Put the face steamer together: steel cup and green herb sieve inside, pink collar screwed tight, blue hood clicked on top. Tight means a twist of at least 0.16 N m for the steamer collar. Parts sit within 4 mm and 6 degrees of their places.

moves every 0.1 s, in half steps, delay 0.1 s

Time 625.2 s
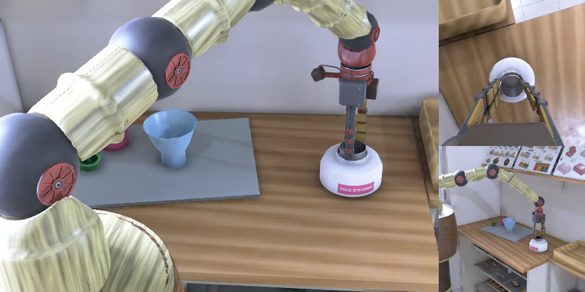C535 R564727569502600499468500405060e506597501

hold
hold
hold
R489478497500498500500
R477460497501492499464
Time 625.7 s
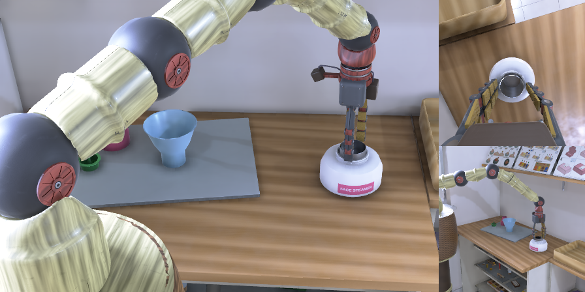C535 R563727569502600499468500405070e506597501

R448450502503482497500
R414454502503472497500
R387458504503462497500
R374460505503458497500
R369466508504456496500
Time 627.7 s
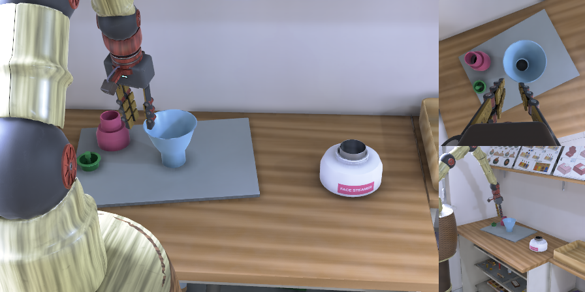C535 R443712579502598521594505467034e441554505

R383550519507452496500
R390558518507454496500
R408562516507460496500
R429558515506468497500
R455546512504478499500
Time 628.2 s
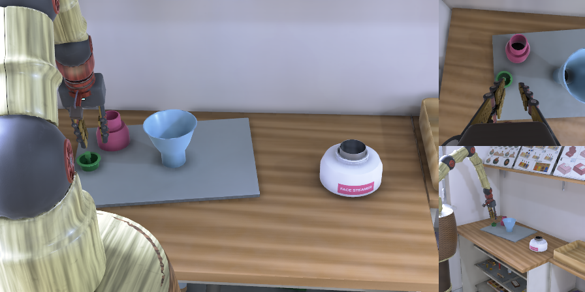C535 R415726584498596526600501506034e425565512

R473534507504486499500
R489516503503492500500
hold
hold
hold
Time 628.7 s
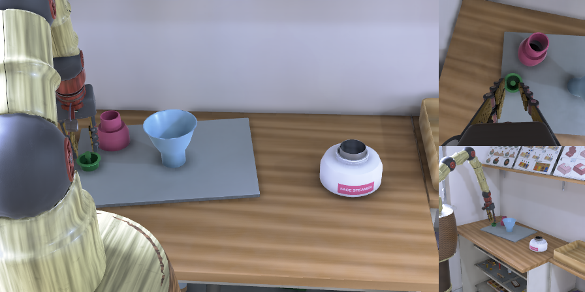C535 R410733585496596527599500516034e421572515

hold
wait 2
R504498499
hold
hold
R503496497
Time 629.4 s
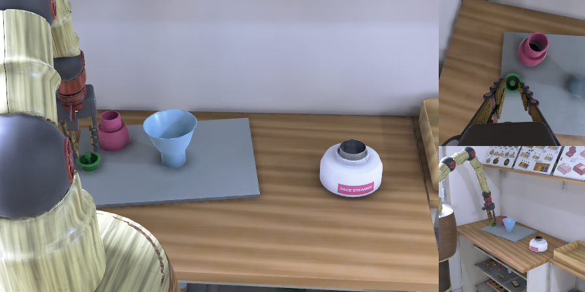C535 R410733585496596528599500516034e421573516

hold
hold
R503506503500502500500
R504518507
R504526507500502500500
R503524506
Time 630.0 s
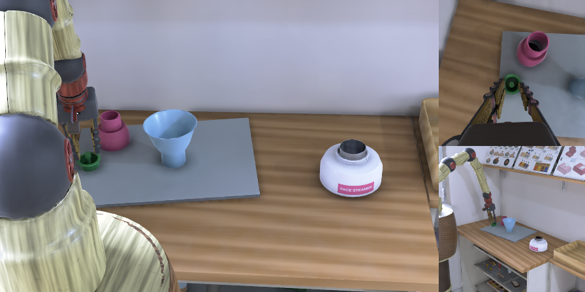C535 R410736586496596527599500515034e421575517

R500512503
hold
hold
R503496497501500501466
hold
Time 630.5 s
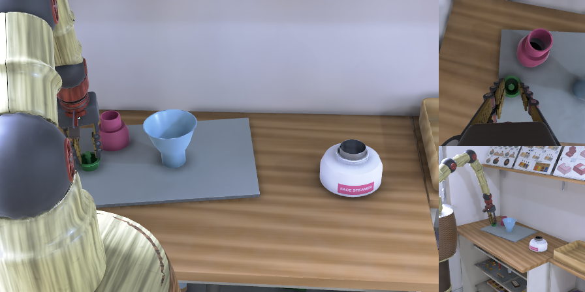C535 R410739587496596528599500514034e421578518

hold
hold
R500496497
hold
hold
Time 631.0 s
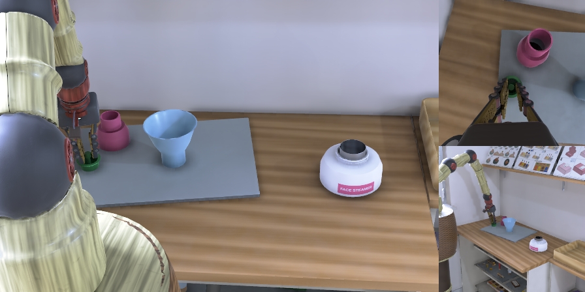C535 R410739587496596528599500514015e421578518

hold
hold
hold
hold
hold
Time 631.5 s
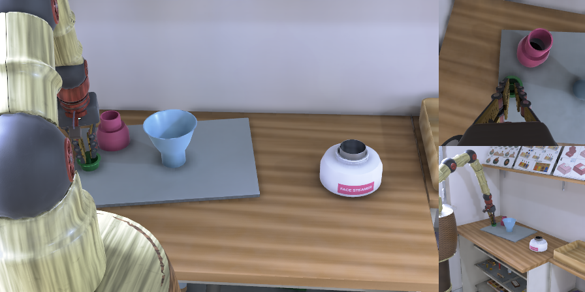C535 R410739587496596528599500514011e421578518

R501484490
R504472479
R515466453500502500500
R532470428500504500500
R560472416500508500500
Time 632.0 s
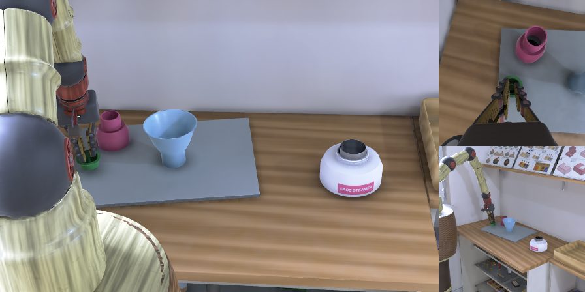C535 R412734581496596528599500513011e422573516

R587472417500514500500
R607472428499518501500
R618472440499520501500
R624474451497524500500
R628474458499526499500
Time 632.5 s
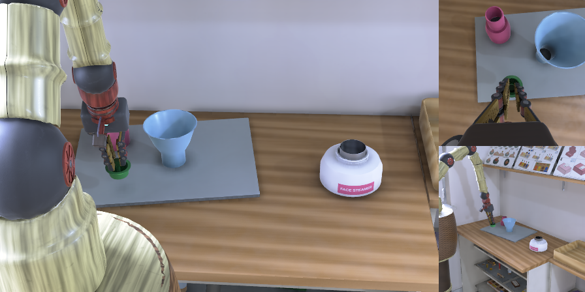C535 R435727563499596529600501500011e434561509

R631474464499526499500
R634474466500526500500
R634476472500526500500
R634478475500526500500
R636476482499526499500
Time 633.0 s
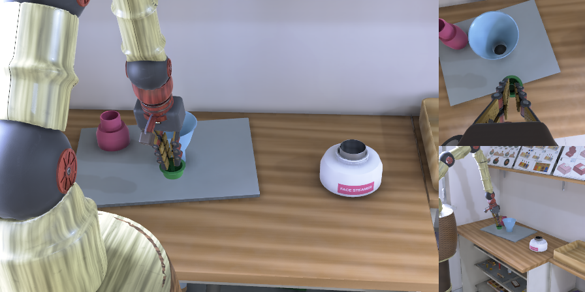C535 R467722555506596528597501477011e454555502

R638476485499526499500
R639476490501526499500
R639478493501526499500
R639478496500524500500
R640478500500522500500
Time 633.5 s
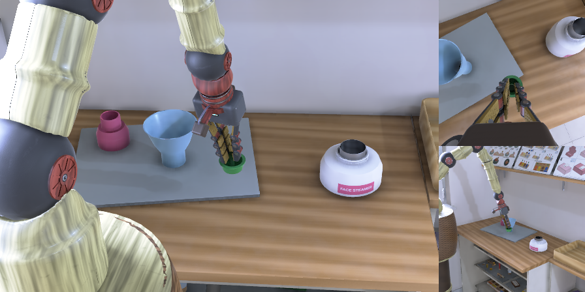C535 R500717553512596526590500456011e471554496

R639480504500520500500
R634484509501518499500
R632484514501518499500
R627484522501516499500
R623484529500514497500
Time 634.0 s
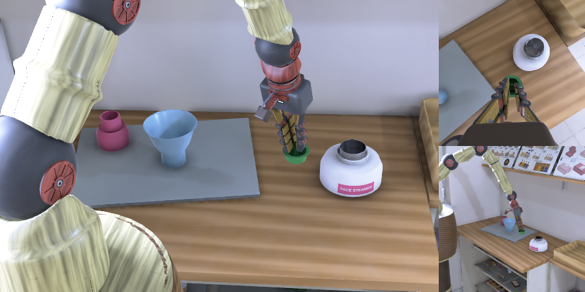C535 R534714556516596523581501442011e487558491

R616488533500512497500
R601492537500510497500
R581494537501506499500
R555494532
R534494525
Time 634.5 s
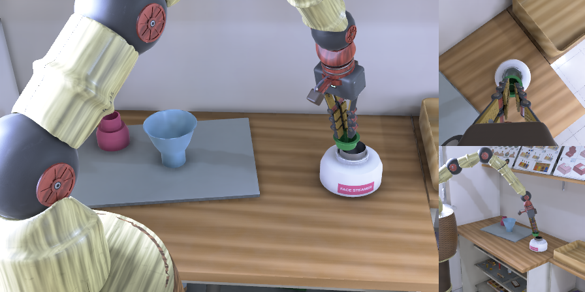C535 R560713565517596521576500435011e499569492

R514496511
R503496503
hold
hold
hold
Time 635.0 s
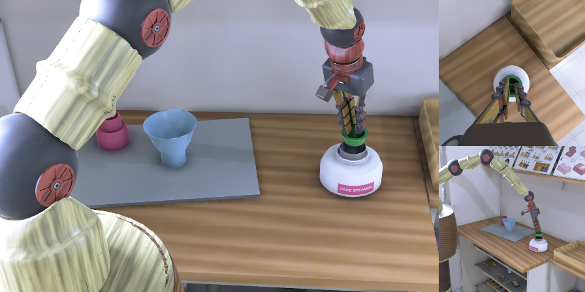C535 R564713567518596522576500435011e501573493

hold
hold
R496494499
R493494499
hold
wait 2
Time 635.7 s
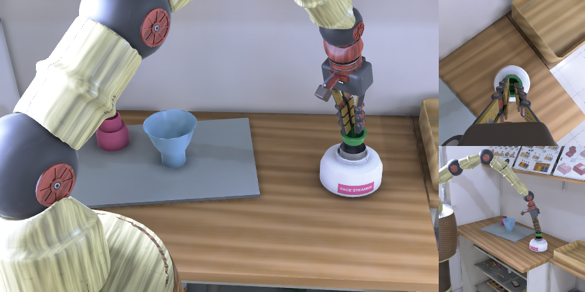C535 R563712568518596522576500435011e501572493

R497508500497502503500
R497520503494502506500
R497530503
R499530501
R496528499
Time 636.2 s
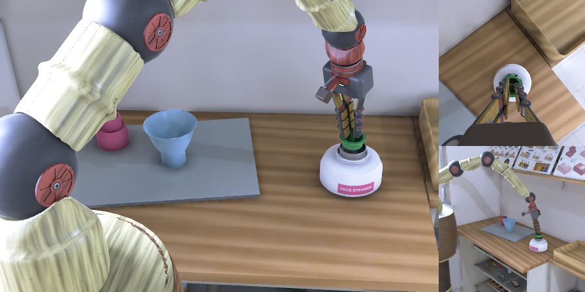C535 R563716568516597519575501434011e502577495

R497522497
R497512497
hold
hold
hold
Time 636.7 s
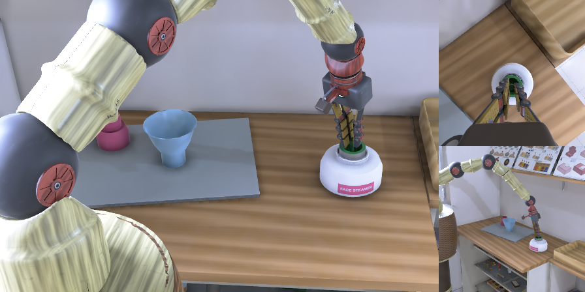C535 R563722568516597519575501434011e503581496

hold
R497496500499500501511
hold
hold
R497496497
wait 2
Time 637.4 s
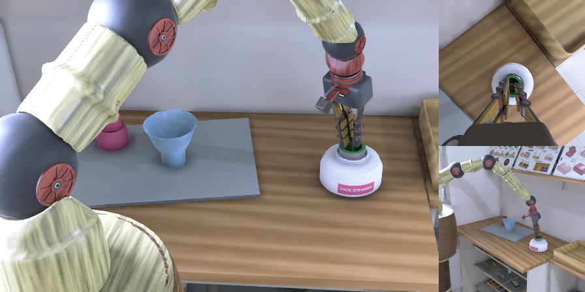C535 R563722569515597518575501434013e503581496

hold
hold
R497496497
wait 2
R490478496499498499500
R479462496499494499540
R453454505499488499540
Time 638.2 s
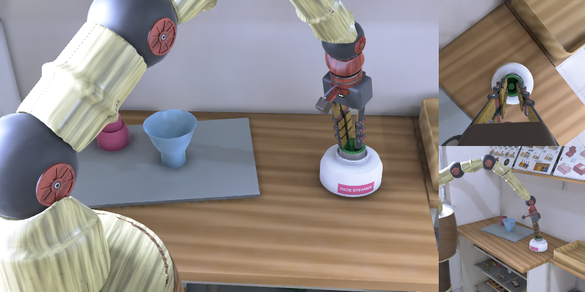C535 R563722568515597518576500435022e502580496

R425462513496482501540
R401470526494476500540
R387476535493470501540
R380482536493468501540
R380482536493468501538
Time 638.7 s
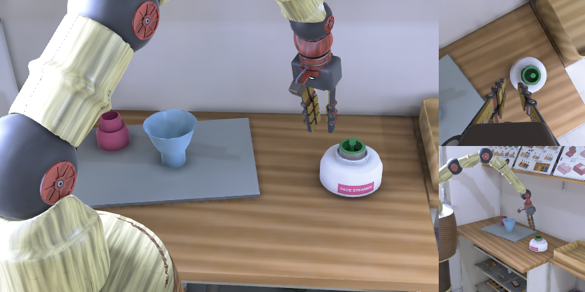C535 R544713573513598517586498449033e492570498

R379486535493466501500
R379490538494466503500
R379492538494466503500
R379494538493466501500
R377496539494466500500
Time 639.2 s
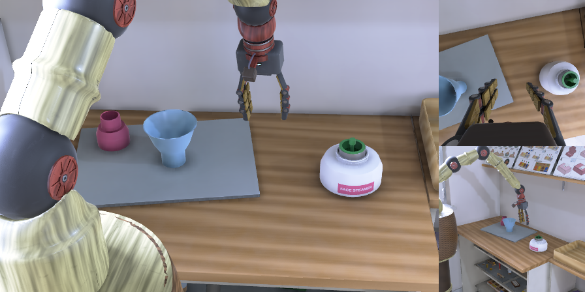C535 R513711583507599514597496477070e477566504

R377498539496466501500
R379500538494466503500
R382500538493466501500
R383502539494466500500
R382504538496466501500
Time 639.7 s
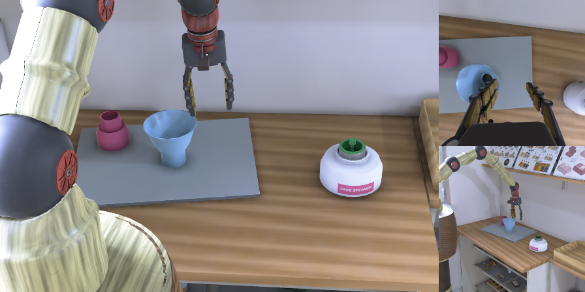C535 R482711593503599510600496507070e461568511

R382506538496466501500
R382510538496466501500
R384514538496466501500
R384518538496468501500
R389520536496468501500
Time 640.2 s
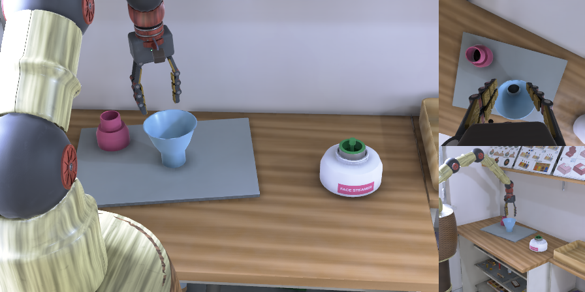C535 R452714603501600505593497537071e444575518

R393522535496470501500
R408526528496474501500
R424526523497480500500
R448520516499484501500
R466514509499490501500
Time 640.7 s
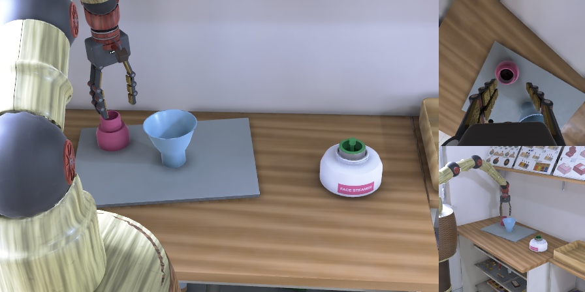C535 R426721612501600500581499558071e430590524

R486506503
R496500499501498501500
hold
hold
hold
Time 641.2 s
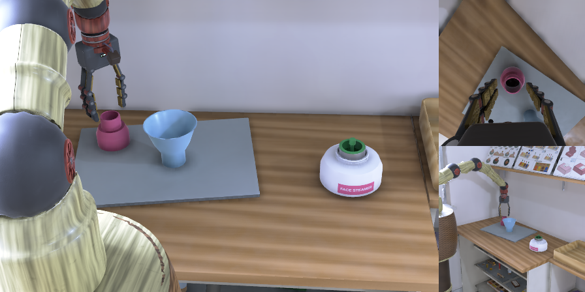C535 R421724613500600500578500562071e428594525

hold
hold
R504496496
R507494496
hold
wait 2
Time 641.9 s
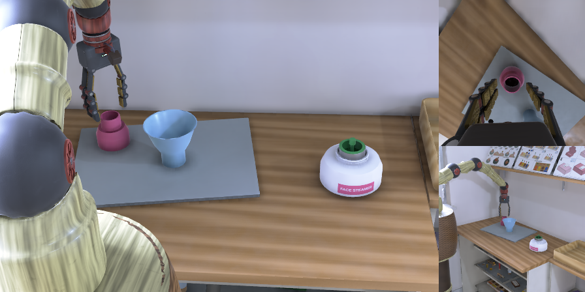C535 R422723613500600500578500562071e428594525

R506506497500502500500
R510516496
R510528496500502500500
R504530496
R501528496
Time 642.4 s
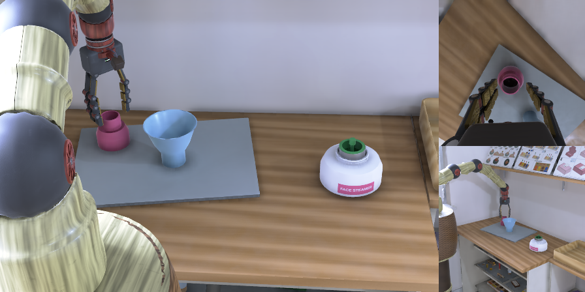C535 R423728613500600500579500561070e429596525

R500520497
R500510497
hold
hold
R501496496500500500460
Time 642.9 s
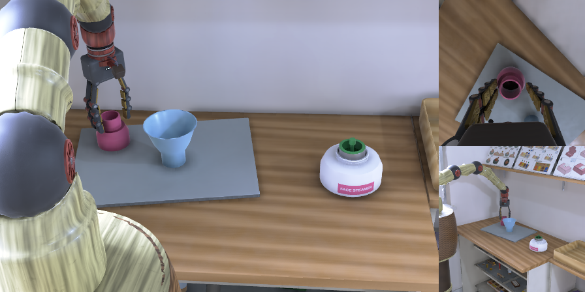C535 R423732613500600500579500561071e429600526

R501496496500500500460
R503496497500500500460
hold
hold
R500496497501500501460
R500496497501500501460
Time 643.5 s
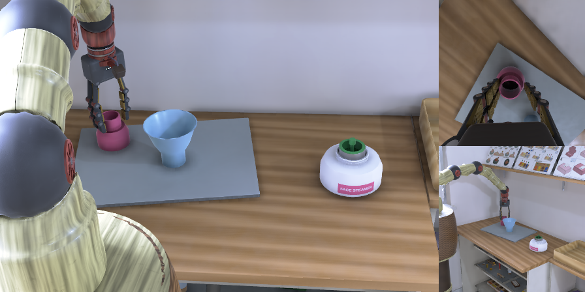C535 R423732613500600500579500561056e429601526

R501496496500500500460
R501496496500500500490
R501496496500500500490
R501496496500500500490
hold
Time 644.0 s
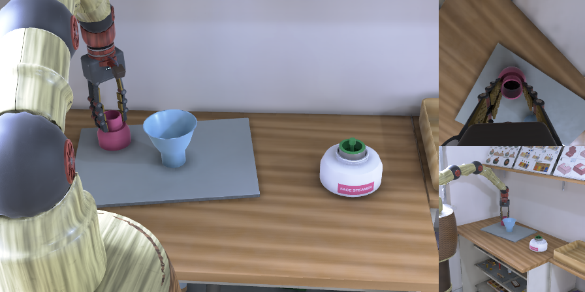C535 R423732613500600500579500561049e429600526

hold
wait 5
R500476492500496500500
R498452482500490500500
R498424462501478499500
R502410438500468500500
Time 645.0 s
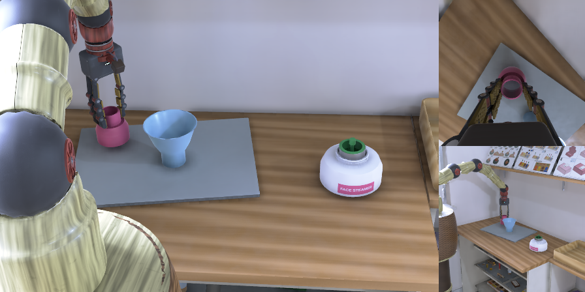C535 R422727611500600500576500565048e429595525

R516400423500460500500
R533400418497460500500
R557412416497462500500
R574424419497466500500
R594440424497468500500
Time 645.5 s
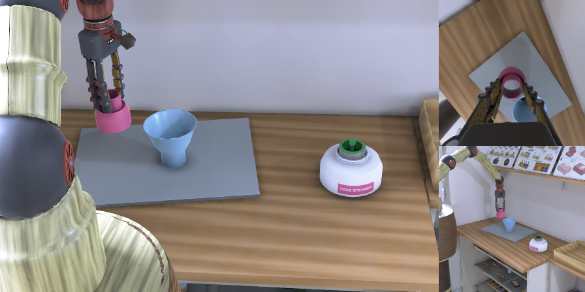C535 R430704592500600501550499586048e432566513

R605450433499470499500
R615462440499474499500
R620470444499476499500
R625478449497476497500
R630486456499476499500
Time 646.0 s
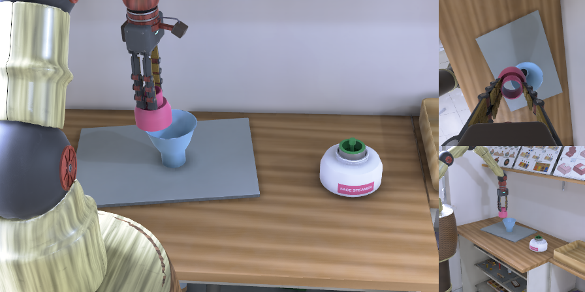C535 R457694577499600501528499596048e446551501

R633492462499478499500
R634496466499478499500
R634500472500478497500
R634504478500478497500
R634506480500476497500
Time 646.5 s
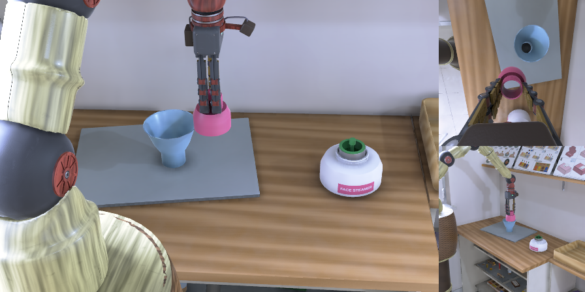C535 R491693569499600500508500600048e463550496

R633506485500476497500
R633510488501474499500
R634512492501474499500
R633512496500472497500
R630512499500472497500
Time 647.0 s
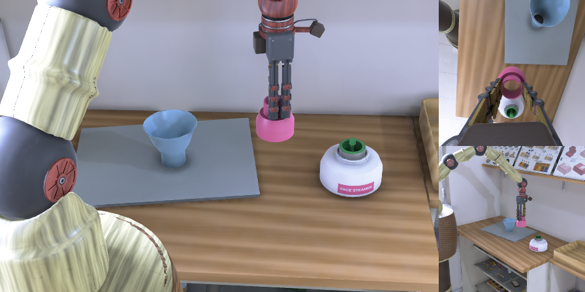C535 R525696566499600500486500599048e481558495

R627514502500472497500
R624516505503472497500
R610514508503474497500
R591510508503476497500
R565506508500482497500
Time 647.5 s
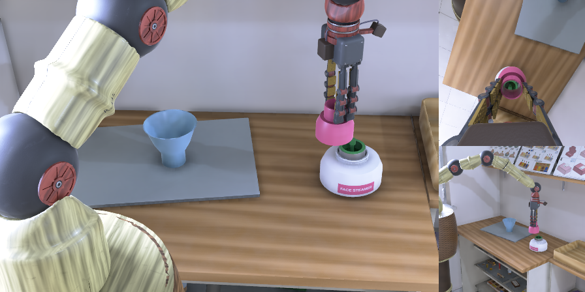C535 R556701568499600500462500592048e498575496

R542502505500488497500
R520498503
hold
R497494497501500499500
hold
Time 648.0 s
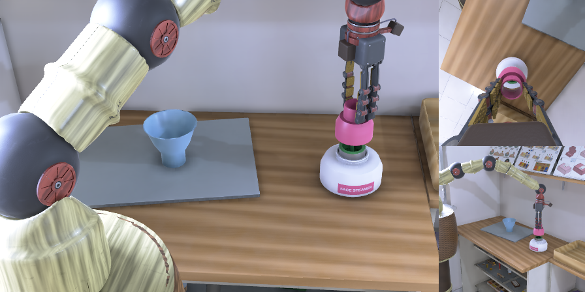C535 R565702569500600500455500589048e503583496

hold
hold
hold
hold
R493496499
hold
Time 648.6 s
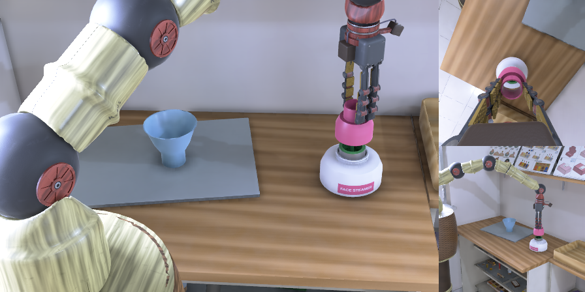C535 R565703569500600500455500589048e503583496

R493496499
R496494499
hold
hold
R497504497
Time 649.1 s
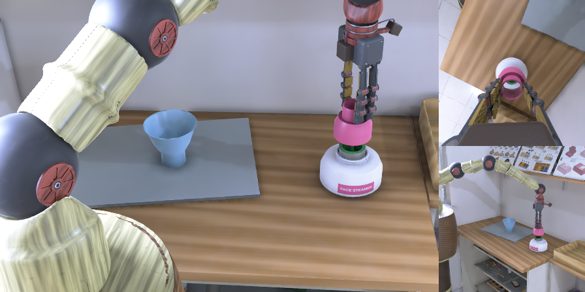C535 R564702569500600500455500589048e503583496

R499516499
R500528497
R501530499
R499528499
R497528497
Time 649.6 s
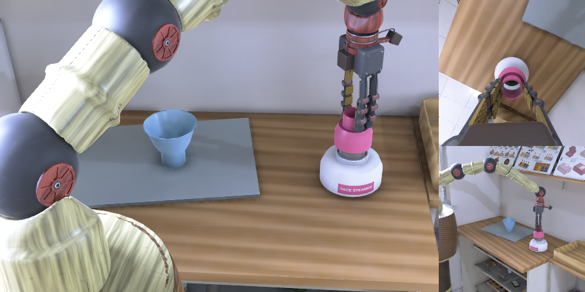C535 R565709569500600500455500589048e504587497

R496528496
R497526497
R497516497
R497506497
hold
